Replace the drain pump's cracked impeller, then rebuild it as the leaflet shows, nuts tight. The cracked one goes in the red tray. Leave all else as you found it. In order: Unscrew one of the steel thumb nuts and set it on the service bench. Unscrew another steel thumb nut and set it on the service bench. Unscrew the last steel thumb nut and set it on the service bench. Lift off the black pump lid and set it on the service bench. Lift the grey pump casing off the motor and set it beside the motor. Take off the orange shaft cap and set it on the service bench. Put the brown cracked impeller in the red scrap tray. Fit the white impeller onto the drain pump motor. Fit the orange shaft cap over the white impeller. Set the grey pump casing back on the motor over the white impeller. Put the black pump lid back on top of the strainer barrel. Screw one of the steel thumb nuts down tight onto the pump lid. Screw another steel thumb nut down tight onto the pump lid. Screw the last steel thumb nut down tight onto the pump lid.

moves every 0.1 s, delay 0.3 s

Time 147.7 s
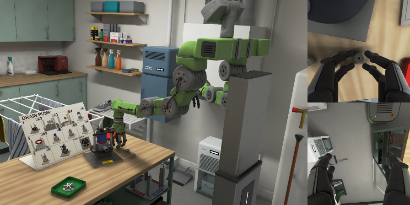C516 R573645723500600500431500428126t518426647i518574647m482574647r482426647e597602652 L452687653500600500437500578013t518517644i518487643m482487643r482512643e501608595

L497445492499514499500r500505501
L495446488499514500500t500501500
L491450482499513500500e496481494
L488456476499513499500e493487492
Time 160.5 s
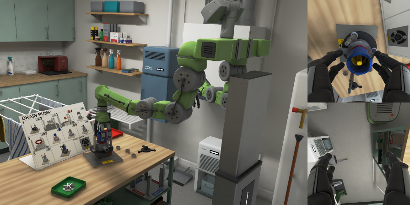C516 R573645723500600500431500428126t518426647i518574647m482574647r482426647e597602652 L432666622501600499448501585076t518546646i518454647m482454647r482546647e496608579

L500505499
L501501499
hold
hold
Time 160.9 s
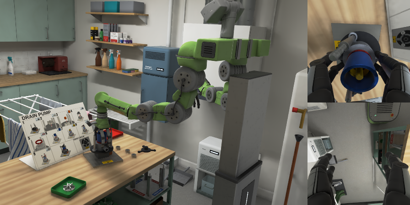C516 R573645723500600500431500428126t518426647i518574647m482574647r482426647e597602652 L432673622500600500448501585076t518546646i518454647m482454647r482546647e496610579

Lt500497500i500503500m500503500r500497500
Lt500492500i500508500m500508500r500492500
Lt500498500i500502500m500502500r500498500
Lt500493499i500510499m500510499r500490499
Lt500487498i500519497m500518497r500482497
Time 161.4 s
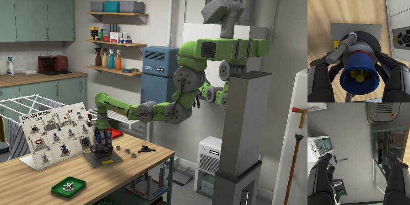C516 R573645723500600500431500428126t518426647i518574647m482574647r482426647e597602652 L432673622500600500448500585071t518543646i518456647m482457647r482543647e496610578

Lt500483498i500524496m500523496r500477496
hold
L501493499
L501486499
L501476499
L500468499
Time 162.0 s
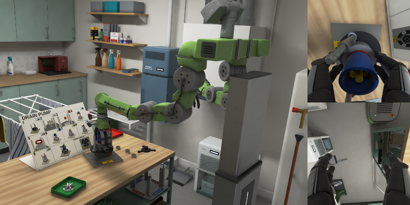C516 R573645723500600500431500428126t518426647i518574647m482574647r482426647e597602652 L432672622500600500448500585066t518541646i518459646m482460646r482540646e496610578

L500462499
L501461499
L501461499
L501461499
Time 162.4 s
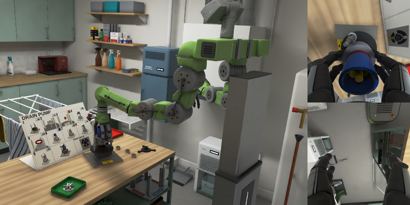C516 R573645723500600500431500428126t518426647i518574647m482574647r482426647e597602652 L432660622500600500448500585066t518541646i518459646m482460646r482540646e496605579

L500465499
L501471497
L503482487500499500500
L505492475500497500500
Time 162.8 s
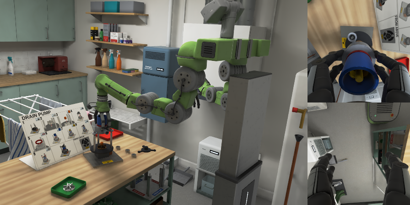C516 R573645723500600500431500428126t518426647i518574647m482574647r482426647e597602652 L432644622500600500448500585066t518541646i518459646m482460646r482540646e495597579

L508497464500495499500
L509498457500494499500
L510499455499494500500
L510499455499493500500
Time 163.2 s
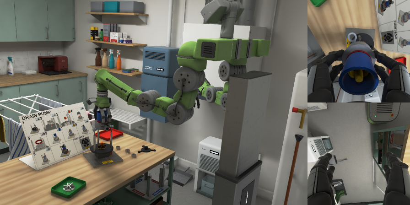C516 R573645723500600500431500428126t518426647i518574647m482574647r482426647e597602652 L433639613500600501444499583066t518541646i518459646m482460646r482540646e498596574

Re499499501 L509501455499493499500e513509481
L509503455499494499500
L509507456499494499500
L509512457500493499500
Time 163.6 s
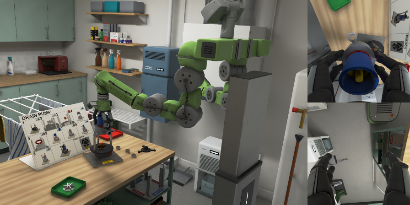C516 R573645722500600500431500428126t518426647i518574647m482574647r482426647e597602652 L437639593499600501436499577066t518541646i518459646m482460646r482540646e505599564

L509521460500493499500
L508527465499494500500
L506533471499494500500
L505538477499493500500
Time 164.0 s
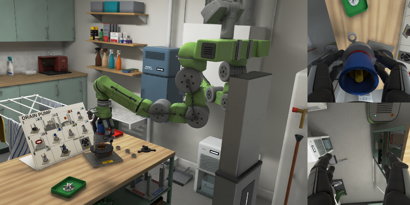C516 R573645723500600500431500428126t518426647i518574647m482574647r482426647e597602652 L440645575500600501429499570066t518541646i518459646m482460646r482540646e512604556

L504541482499493500500
L504542486500494500500
L503542490500494500500
L502543493500493500500
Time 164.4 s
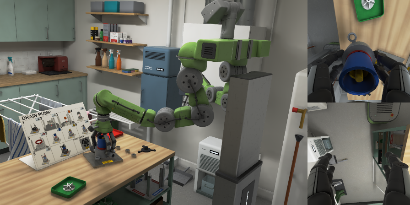C516 R573645723500600500431500428126t518426647i518574647m482574647r482426647e597602652 L442661565500600500422500563066t518541646i518459646m482460646r482540646e517614553

L502541496500494501500
L502537498500495501500
L501527499500497501500
L501518499
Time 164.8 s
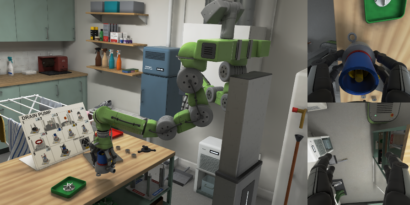C516 R572645723500600500431500428126t518426647i518574647m482574647r482426647e597602652 L443680562501600500417501556066t518541646i518459646m482460646r482540646e519623552

L501508499
L501502500
hold
hold
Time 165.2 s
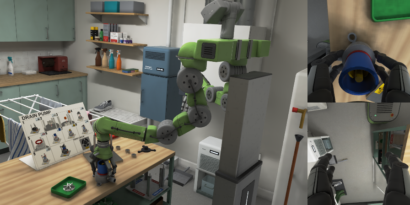C516 R572645723500600500431500428126t518426647i518574647m482574647r482426647e597602652 L443689562500600500415500553066t518541646i518459646m482460646r482540646e519626552

Lt500488499i500517498m500516498r500484498
Lt500496500i500506500m500506500r500495500
Lt500501500i500499500m500499500r500501500
Lt500501500i500499500m500499500r500501500
Lt500502500i500498500m500498500r500502500
Lt500502500i500498500m500498500r500502500
L501500499t500503500i500498500m500498500r500503500
Lt500502500i500498500r500502500
L501498499t500501500i500498500
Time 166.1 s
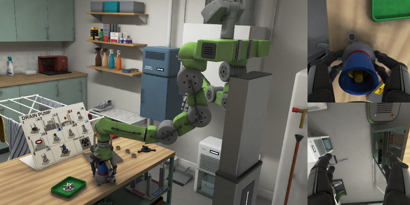C516 R573645723500600500431500428126t518426647i518574647m482574647r482426647e597602652 L443689562500600500415500553073t518545647i518456646m482457646r482543647e519626552

L501492499i500498500
L501483500i500499500m500499500r500501500
L500470500i500501500
L500461499i500501500
L501463499t500499500
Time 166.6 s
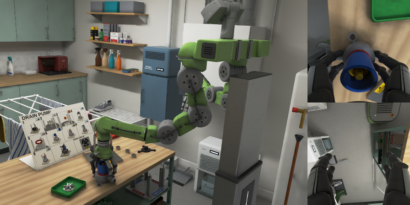C516 R572645723500600500431500428126t518426647i518574647m482574647r482426647e597602652 L443685562500600500415500553076t518546647i518454646m482456646r482544647e520625552

L501470500
L501483500
hold
hold
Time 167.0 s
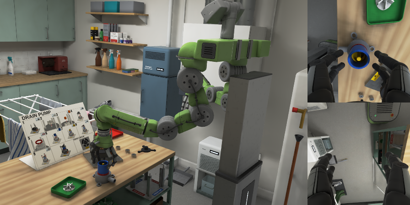C516 R573645723500600500431500428126t518426647i518574647m482574647r482426647e597602652 L443671562499600500415499553074t518545647i518455646m482455646r482545647e519620552

hold
hold
L501487500500504500500t500497500i500503500m500503500r500497500e499490500
L500474502500509500500t500492500i500509500m500509500r500491500
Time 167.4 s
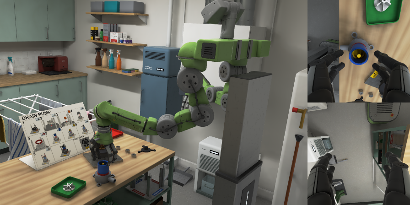C516 R572645723500600500431500428126t518426647i518574647m482574647r482426647e597602652 L443669562500600500415500553074t518545647i518455646m482456646r482545647e518619552

L499465509500513500500t500488500i500512500m500512500r500488500
L499463518500516500500t500488500i500512500m500512500r500488500
L497464528500517500500t500488500i500512500m500512500r500488500
L496471537500518500500t500488500i500512500m500512500r500488500e486484512
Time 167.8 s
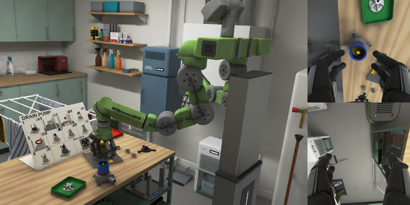C516 R573645722500600500431500428126t518426647i518574647m482574647r482426647e597601652 L442658565500600500424500565056t518535647i518464646m482464646r482536647e517613553

L495480543500518500500t500496500i500505500m500504500r500496500e484490515
L495488546500518500500t500495498i500508498m500507498r500492498
L495494547501518499500t500498500i500502500m500502500r500498500
L495497548501518500500t500499500m500502500r500498500
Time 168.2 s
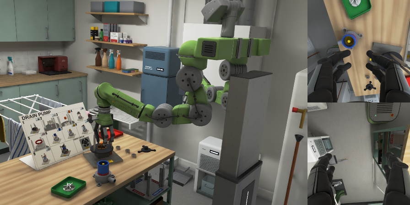C516 R573645723500600500431500428126t518426647i518574647m482574647r482426647e597601652 L441647582500600499444500583033t518524647i518475646m482475646r482525647e512606558

L495499548501518500500t500494499i500509498m500509498r500491498
L495500548501517500500t500499500i500501500m500501500r500499500
L495500547501517501500t500498499i500504499m500503499r500496499
L496499543501516501500t500493498i500510497m500510497r500490497
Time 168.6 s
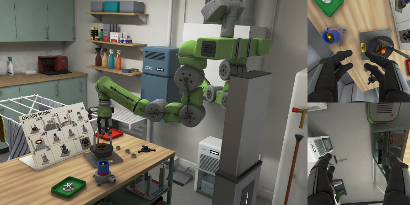C516 R572645723500600500431500428126t518426647i518574647m482574647r482426647e597601652 L439646600501600499466501594027t518521646i518478646m482479646r482521646e505603567

L497499534501513501500t500499500i500502500m500502500r500498500
L497499524501509501500t500494499i500508498m500509498r500492498
L499500512t500505502i500493503m500493503r500507503
hold
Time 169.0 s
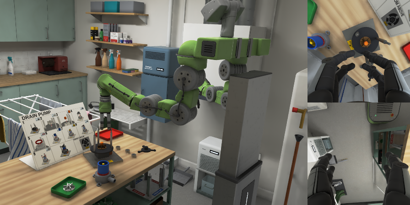C516 R573645723500600500431500428126t518426647i518574647m482574647r482426647e597601652 L437646620501600499490501599014t518516645i518486644m482486644r482514644e499600577

L501500498501500500500r500508502
hold
hold
L500499499
